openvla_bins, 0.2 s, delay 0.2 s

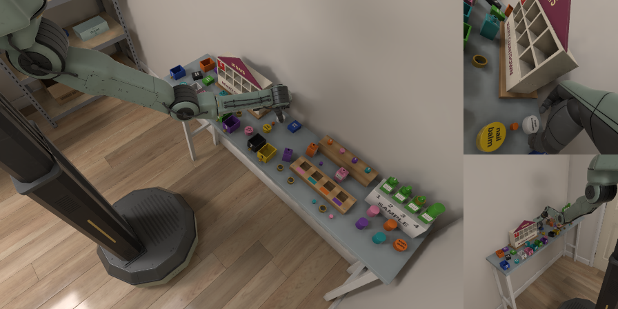R 222 -186 1269, 28 54 79, 5 -83 55, 31, tips 20 21 149, 20 91 150, 8 52 89, -13 48 79. Base. Camera 1008, -2 -55 -83

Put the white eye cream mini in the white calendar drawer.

128 131 132 128 128 128 69 128 128 128 128 128 128 128 128 128 128 128 128 128 128 128
